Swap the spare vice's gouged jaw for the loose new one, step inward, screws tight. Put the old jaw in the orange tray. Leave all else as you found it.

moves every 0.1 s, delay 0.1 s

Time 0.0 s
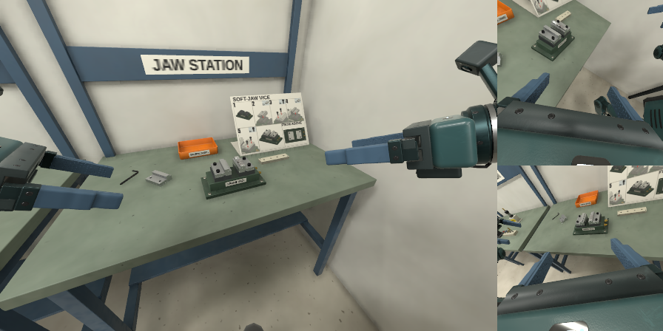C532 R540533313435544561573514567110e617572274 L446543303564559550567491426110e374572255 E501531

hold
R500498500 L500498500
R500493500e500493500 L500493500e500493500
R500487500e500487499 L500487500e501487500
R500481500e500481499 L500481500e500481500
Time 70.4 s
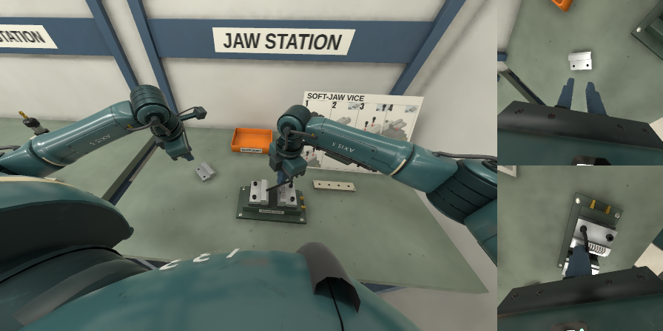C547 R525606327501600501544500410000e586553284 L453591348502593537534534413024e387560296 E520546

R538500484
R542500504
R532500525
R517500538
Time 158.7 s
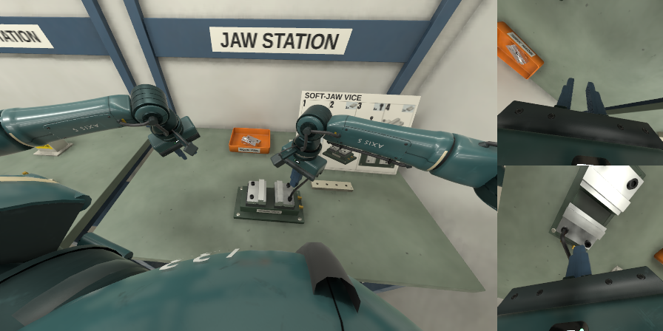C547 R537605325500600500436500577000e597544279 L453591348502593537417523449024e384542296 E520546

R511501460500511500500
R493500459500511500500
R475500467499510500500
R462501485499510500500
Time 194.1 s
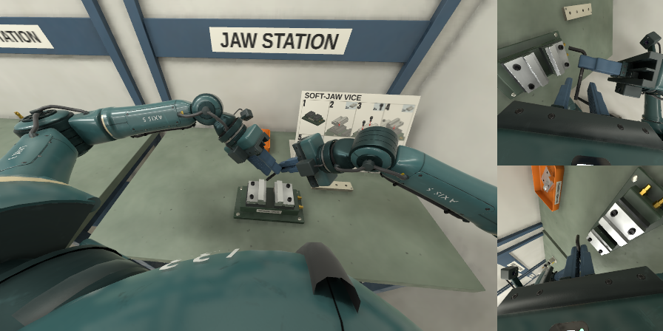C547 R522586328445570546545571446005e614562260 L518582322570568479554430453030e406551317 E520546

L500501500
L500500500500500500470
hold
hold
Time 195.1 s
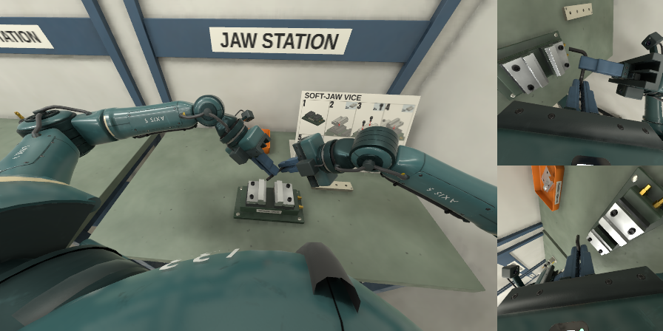C547 R522585328445570546545571446005e614562260 L518583322570569479554430453005e407551318 E520546

hold
hold
hold
hold
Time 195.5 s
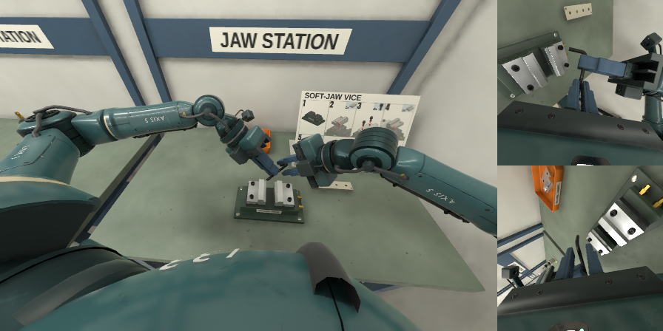C547 R522586328445570547544571445024e614562260 L518583322570569479554430453005e407551318 E520546

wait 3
R502497499 L498502501
R504494497 L497504502
R508491493501499499500 L493507505
R513489490502498497500 L488510509501500501500
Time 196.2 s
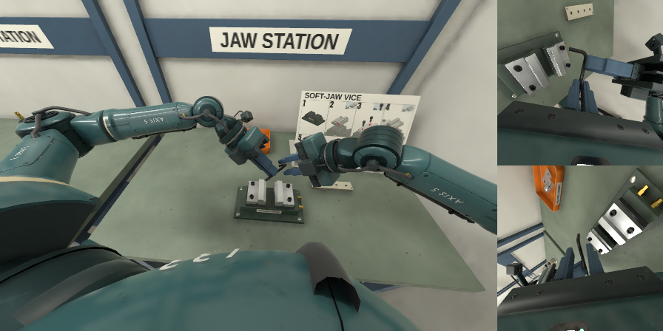C547 R524583326446570547545571446024e616561259 L516584323570569479554430453005e405552317 E520546

R518490488503495493500 L481512513503499502500
R521493487505491489500 L473514517505499504500
R525498487508487483500 L464516522506499505500
R527503487509484478500 L459517525508499506500
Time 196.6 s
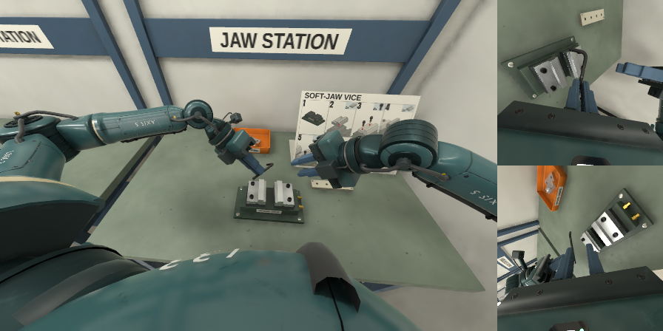C547 R533581321452574546562566459024e621556253 L505590330566573484558436449005e399551312 E520546

R529506488509482476500e510483488 L457516526509499506500
R529508487508480475500e511482487 L457516527509499507500
R529508487507479475500 L457517527508498507500
R529508488506479476500 L456517526508498507500
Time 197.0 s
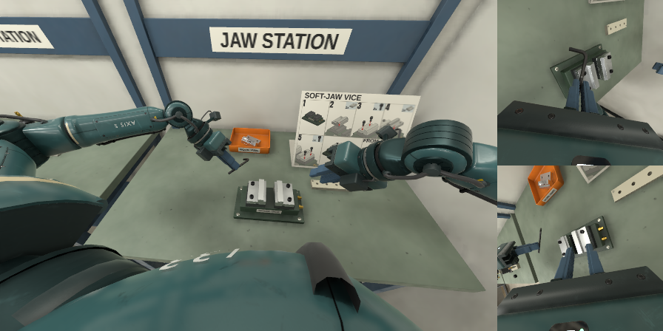C547 R545583316466582545588545485024e625550249 L488596340560580494564448443005e392549306 E520546

R528507488504479476500 L456515526509499507500e487491485
R529507487503478475500 L455516527509499508500
R529507487502478476500 L456516527508499508500
R530508487501477476500 L455517527508499508500
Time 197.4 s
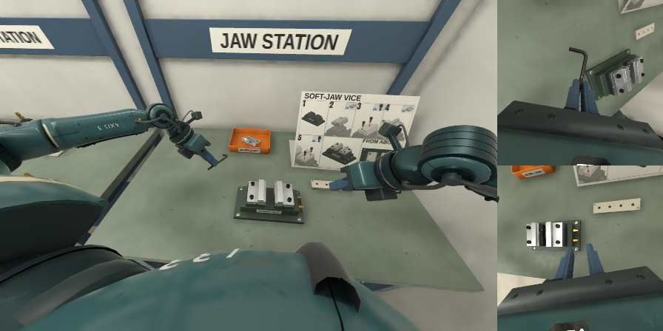C547 R557587311483589542598510518024e628546244 L469604352551586506570463439005e386547299 E520546

R529507488499477477500 L456515527508499507500
R529506487498477478500 L455515527509499507500
R526506488497479480500 L456515526509499508500
R521505491498483483500 L456515526508499508500
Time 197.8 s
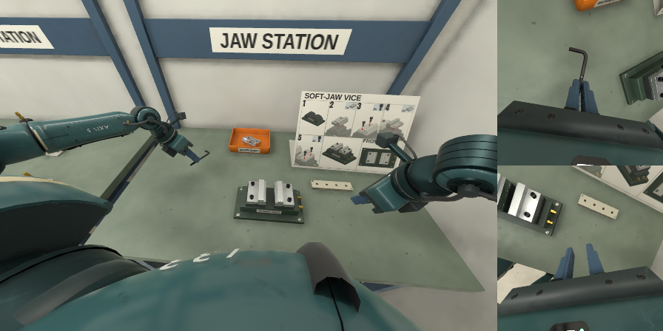C547 R570590305499592538584480550024e630543238 L449611363541589517574478436005e384546295 E520546

R514503494498488488500 L457515526507499508500
R509502496498493493500 L458516525507499508500
R505501498499497497500 L464518521507499507500
L473519516505499505500
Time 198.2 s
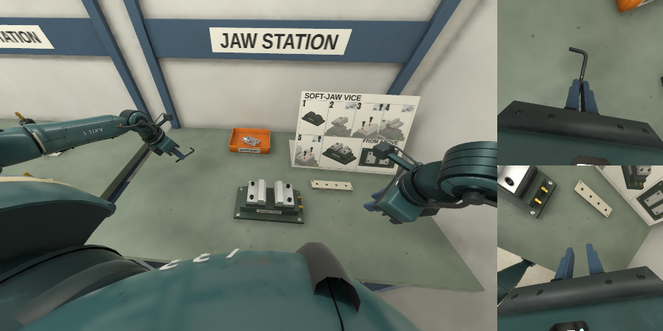C547 R576591303508593537571469563024e631542236 L431618374530591527576494436005e383547294 E520546

R500500500500500500500 L484518510503499503500
L492516505
L497513502501500501500
L499508500
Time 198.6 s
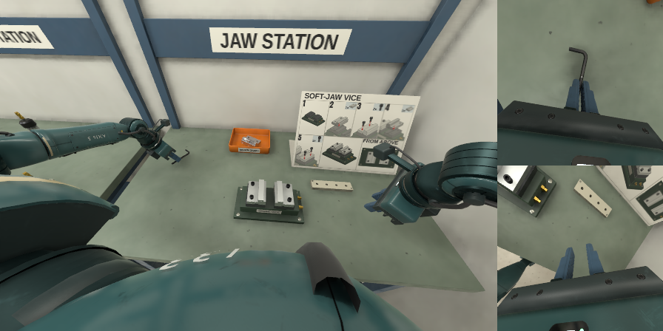C547 R576591303508593537571469563024e631542235 L424626378526591531577500436005e384549295 E520546

L501504500
hold
L500500500
hold
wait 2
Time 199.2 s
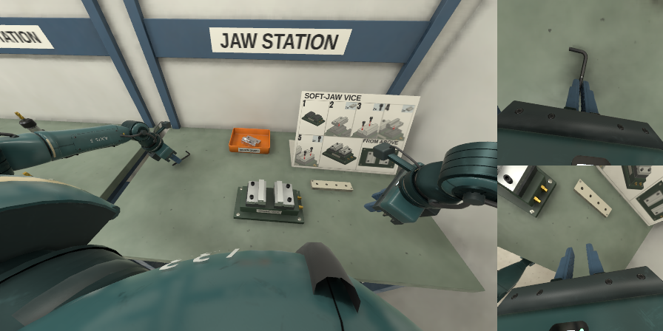C547 R576591303508593537571469563024e631542236 L424627378526591532577500436005e384549296 E520546

hold
L500502500
L500505500
L501507500
L500507500
L500506500
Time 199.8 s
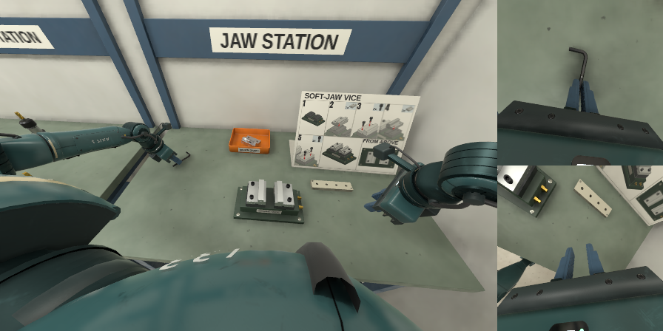C547 R576591303508593537571469563024e631542236 L424629378526591532577500436005e385550296 E520546

L500505500
L500503500
hold
hold
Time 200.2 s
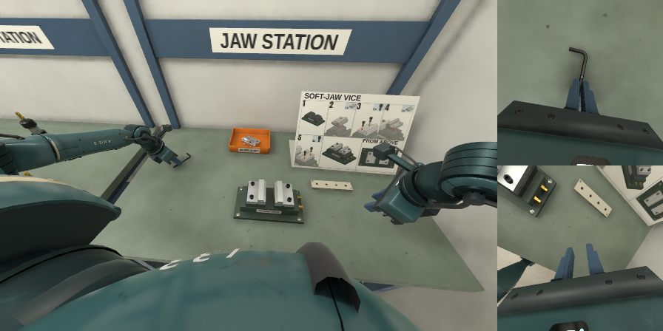C547 R576591303508593537571469563024e631542236 L424630378526591532577500436006e385551297 E520546

L500501500
hold
hold
hold
L500500500
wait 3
L500500500500500500518
hold
hold
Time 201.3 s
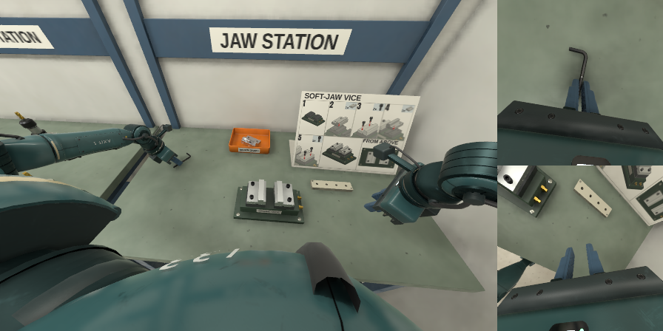C547 R576591303508593537571469563024e631542236 L424630378526591532577500436016e385551296 E520546

hold
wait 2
L500499500
L500497500
L500491500
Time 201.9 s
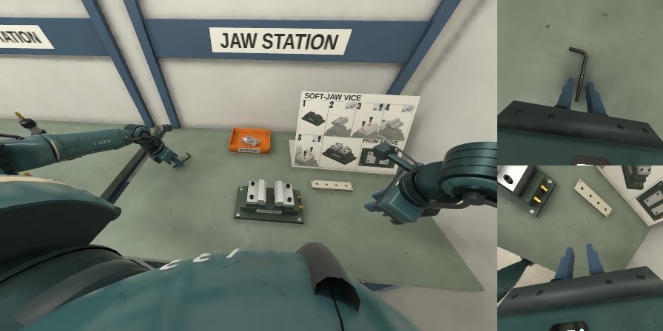C547 R576591303508593537571469563024e631542236 L424630378526591532577500436024e385550296 E520546

L500484500
L499476498
L499469497
L498463495
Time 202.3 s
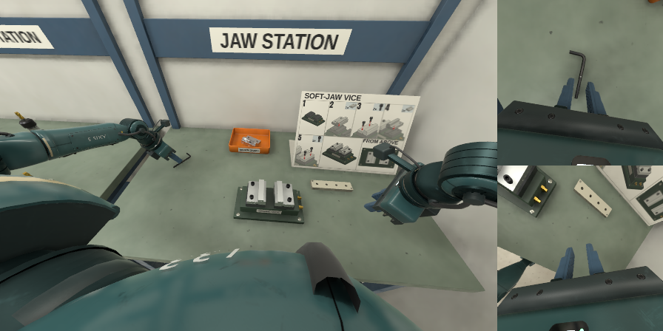C547 R576591303508593537571469563024e631542236 L424622377526591532577500436024e383547293 E520546

L497459493
L497460492
L497465493
L498474495
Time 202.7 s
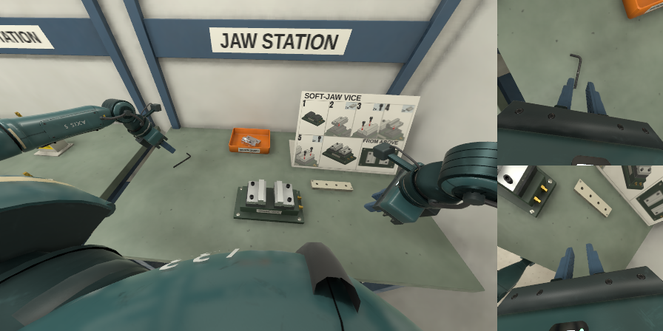C547 R576591303508593537571469563024e631542236 L423604374526591532577500436024e379542288 E520546

L499484497
hold
L500499500
hold
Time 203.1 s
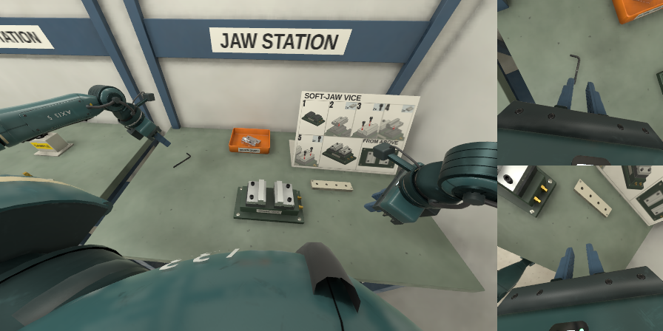C547 R576591303508593537571469563024e631542236 L422599373526591532577500436024e379541287 E520546

hold
hold
hold
hold
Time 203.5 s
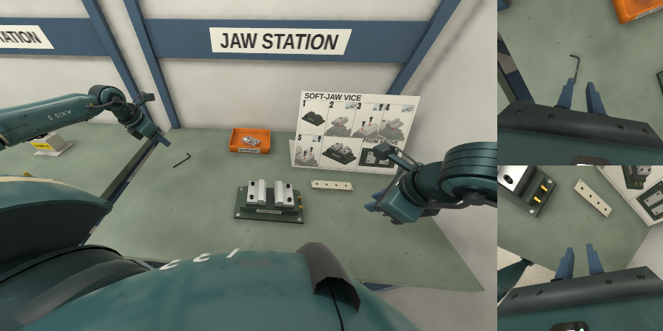C547 R576591303508593537571469563024e631542236 L423599373526591532577500436024e379542287 E520546

hold
hold
hold
hold
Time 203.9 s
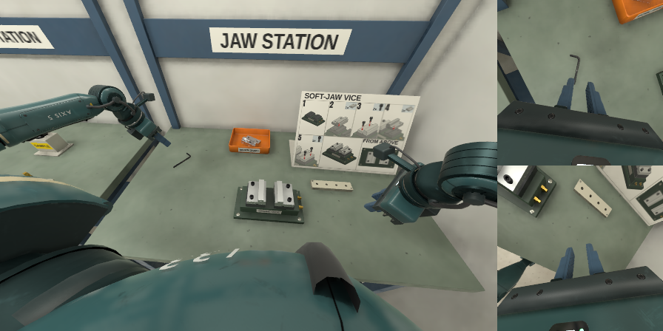C547 R576591303508593537571469563024e631542236 L423599373526591532577500436024e379542287 E520546

done
